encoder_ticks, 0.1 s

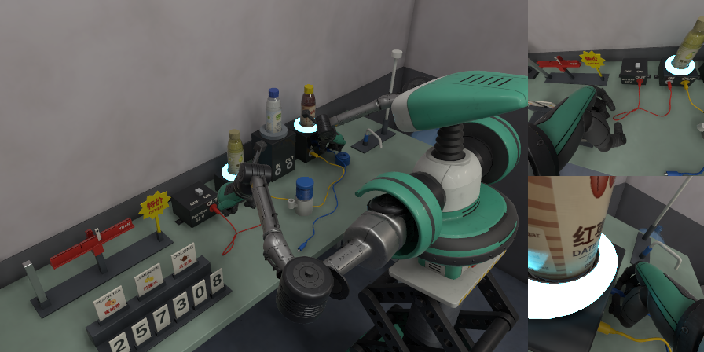R joints 106 28 -123 75 -110 84 -32, 624 -263 26, 26 0 -97, -1 -100 0, 0, tips 17 36 105, 19 57 107, 7 45 64, -10 42 57, -21 41 52. L joints 86 98 -68 128 80 -66 72, 442 328 193, 6 -40 -91, -87 -47 16, 14, tips 17 -26 106, 17 -68 108, 7 -44 74, -10 -40 66, -22 -40 59. Torso joints 231. Base. Camera -330 953 1012, 60 -55 -58, -68 -73 -1
3251,2362,646,2901,793,2998,1686,0,17,36,105,19,57,107,7,45,64,-10,42,57,-21,41,52,3021,3159,1273,3510,2963,1299,2867,14,17,-26,106,17,-68,108,7,-44,74,-10,-40,66,-22,-40,59,231,0,0,2048

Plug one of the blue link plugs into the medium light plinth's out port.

3245,2348,650,2874,796,2994,1673,0,23,63,86,26,30,86,7,45,64,-10,43,56,-21,42,51,3021,3156,1272,3506,2962,1298,2867,15,17,-26,106,17,-68,107,7,-44,74,-10,-41,66,-21,-40,58,231,0,0,2048
